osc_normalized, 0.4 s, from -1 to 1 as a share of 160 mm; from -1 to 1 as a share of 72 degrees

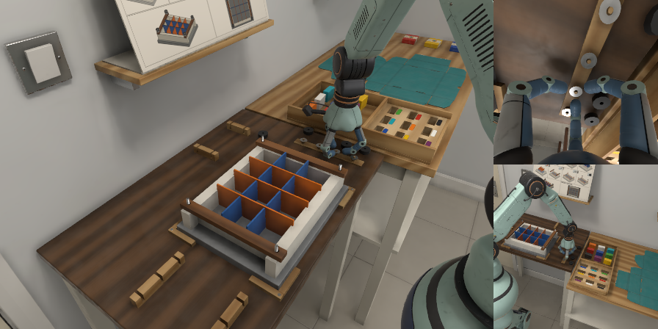R 349 -315 12, 1 0 -100, -21 -98 0, 28, tips 0 -22 133, 20 11 133, -19 11 133. Base. Camera 115 436 554, 46 -65 -61, -82 -57 -2

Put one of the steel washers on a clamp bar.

[0.000, 0.000, 0.000, 0.000, 0.000, 0.000, 0.83, 0.000, 0.033, 0.000, -0.037, -0.022, 0.001, 0.034, -0.021, 0.001, 0.000, 0.000, 0.000]
